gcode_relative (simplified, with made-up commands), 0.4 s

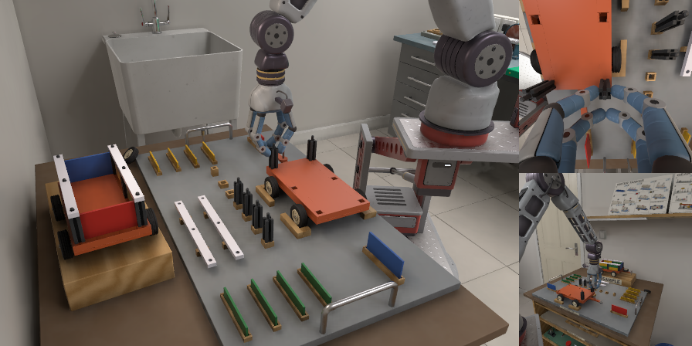R 442 -458 117, 1 1 -100, 49 -87 0, 14, tips 18 -15 146, 18 15 147, -18 7 144, -18 -7 144. Base. Camera 1342 -412 546, -87 -7 -48, -8 100 1

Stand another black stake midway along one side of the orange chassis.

G91 G1 X0.0 Y0.0 Z5.4 A0.0 B0.0 C0.0 S26.2
M100 (thumb) 0.0 -4.3 0.3
M100 (index) 0.0 6.0 0.2
M100 (middle) 0.0 11.5 2.8
M100 (ring) 0.0 -10.4 2.3
